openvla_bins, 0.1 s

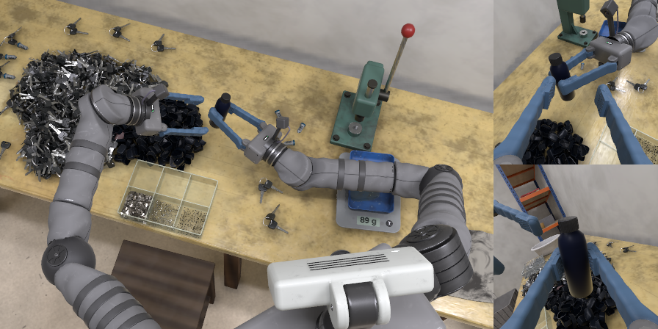R -68 -136 1554, -77 -61 17, 58 -57 58, 28. L -116 -115 1479, 76 1 65, 15 97 -20, 60. Camera 2303, 3 -43 -90

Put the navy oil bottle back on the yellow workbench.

125 128 126 122 121 130 0 125 129 129 126 130 119 123
